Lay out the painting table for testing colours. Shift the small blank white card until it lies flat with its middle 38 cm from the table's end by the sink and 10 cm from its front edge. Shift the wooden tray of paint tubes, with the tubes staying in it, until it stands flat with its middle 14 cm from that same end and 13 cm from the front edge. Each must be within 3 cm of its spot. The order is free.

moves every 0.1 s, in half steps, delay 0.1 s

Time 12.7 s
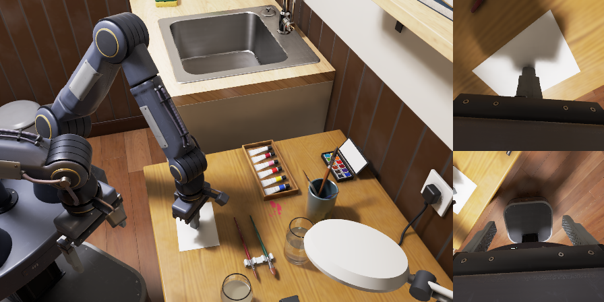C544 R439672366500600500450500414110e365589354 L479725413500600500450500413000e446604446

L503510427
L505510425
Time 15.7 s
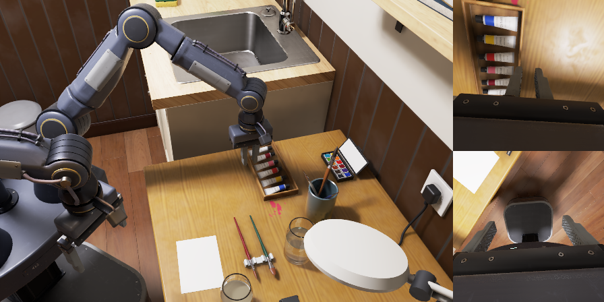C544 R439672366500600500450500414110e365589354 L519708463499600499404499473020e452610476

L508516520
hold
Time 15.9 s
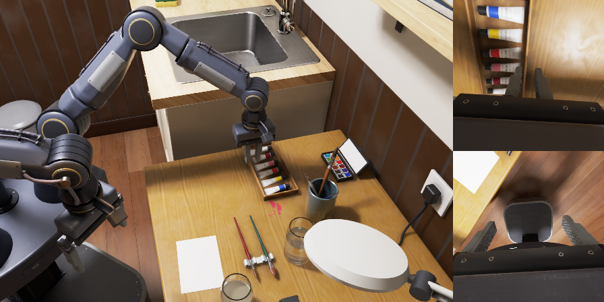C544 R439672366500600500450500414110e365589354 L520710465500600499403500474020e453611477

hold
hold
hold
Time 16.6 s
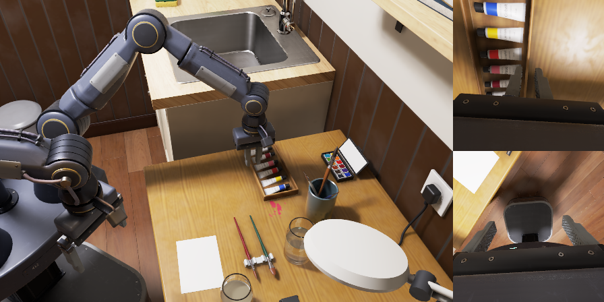C544 R439672366500600500450500414110e365589354 L520715466500600500403500475020e455613477

L498530500
L496524499
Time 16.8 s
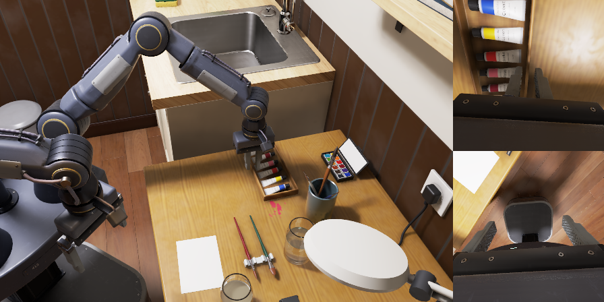C544 R439672366500600500450500414110e365589354 L520719466500600500403500475020e457615477

L498514500
hold
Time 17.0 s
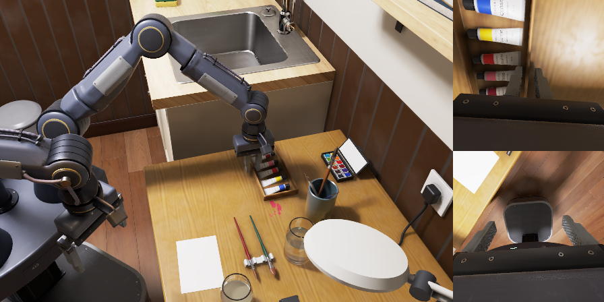C544 R439672366500600500450500414110e365589354 L520721466500600500403500475020e457616477

L498498500
L498496500500500500480
hold
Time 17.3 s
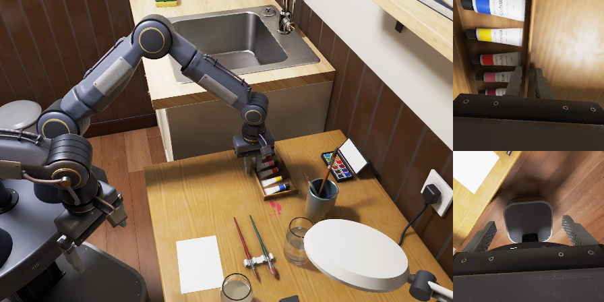C544 R439672366500600500450500414110e365589354 L520722466500600500403500475020e457616477

hold
hold
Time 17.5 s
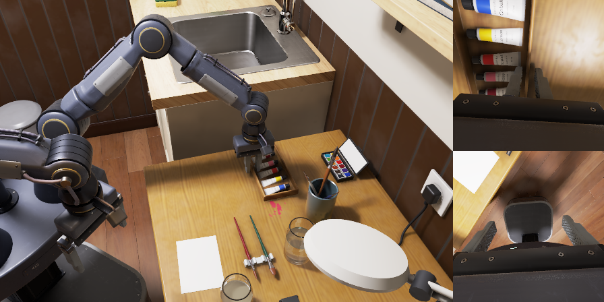C544 R439672366500600500450500414110e365589354 L520721466500600500403500475020e457616477

L496498499
hold
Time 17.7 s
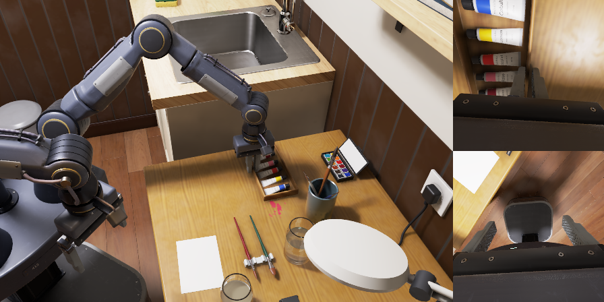C544 R439672366500600500450500414110e365589354 L520721466500600500403500475005e457616477

L494498499
L482498496
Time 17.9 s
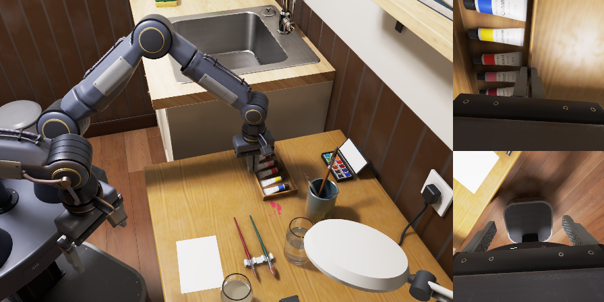C544 R439672366500600500450500414110e365589354 L520721466500600500403500475004e457616477

L467498493
L453498490
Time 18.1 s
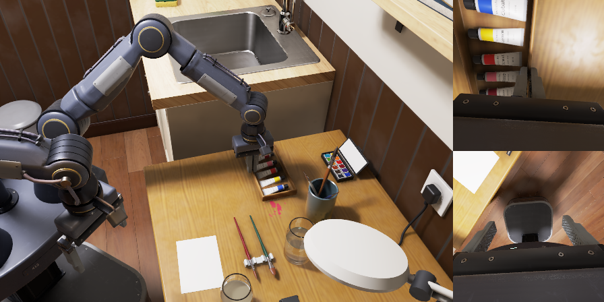C544 R439672366500600500450500414110e365589354 L518721465500600500403500475004e456614477

L442498486
L436498485
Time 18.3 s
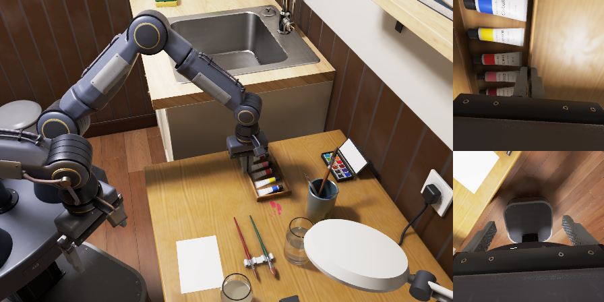C544 R439672366500600500450500414110e365589354 L514721465500600500403500475004e454613477

L436498485
L436498485
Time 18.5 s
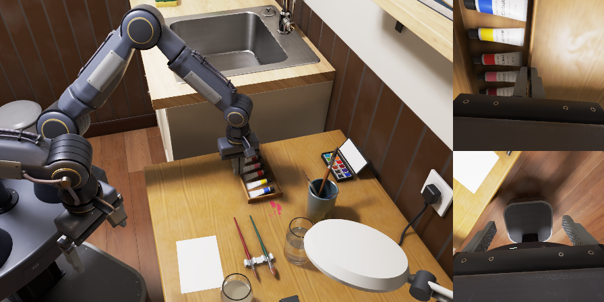C544 R439672366500600500450500414110e365589354 L508721463500600500403500475004e451609477

L436498483
L436498483
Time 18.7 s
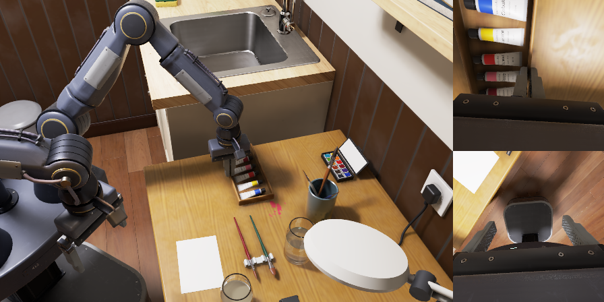C544 R439672366500600500450500414110e365589354 L499721461500600500403500475004e446605477

L437498481
L437498481
